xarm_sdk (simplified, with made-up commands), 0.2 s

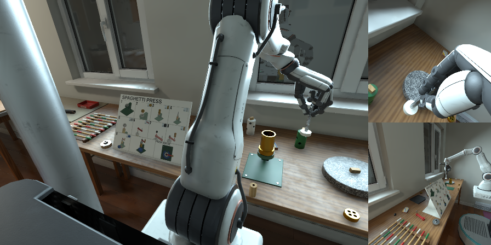R 671 -207 1051, 6 -12 -99, 10 -99 12, 0, tips 22 55 176, 33 72 178, 9 77 178, -14 61 79, -31 59 72. Base. Camera -169 -95 1397, 78 42 -46, 44 -90 -7
arm.set_servo_cartesian([670.8, -207.2, 1050.7, 173.0, -2.5, 6.0])
arm.set_gripper_position(0)
arm.move_thumb(21.8, 54.8, 176.1)
arm.move_index(33.5, 71.8, 178.0)
arm.move_middle(8.9, 77.3, 177.8)
arm.move_ring(-14.1, 61.2, 79.4)
arm.move_little(-31.1, 59.2, 71.9)
base.move(0.0, 0.0, 0.0)

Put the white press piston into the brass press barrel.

arm.set_servo_cartesian([639.4, -172.1, 1074.9, 173.7, -1.6, 2.0])
arm.move_thumb(21.8, 62.7, 174.2)
arm.move_index(32.5, 68.7, 176.9)
arm.move_middle(8.6, 71.6, 175.1)
arm.move_ring(-14.3, 61.6, 79.1)
arm.move_little(-30.3, 58.7, 72.2)
